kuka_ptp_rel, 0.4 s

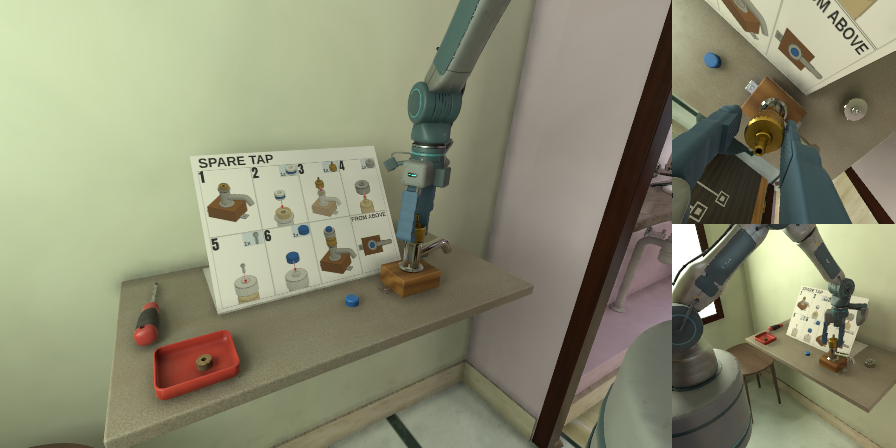R joints 15 46 96 1 38 140, 592 -152 121, 0 1 -100, 41 -91 -1, 52. Torso joints 262. Base. Camera 98 324 381, 82 -46 -36, -48 -88 2

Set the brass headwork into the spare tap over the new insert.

PTP_REL {A1 0.07, A2 -0.05, A3 -0.19, A4 0.02, A5 0.22, A6 -3.02}
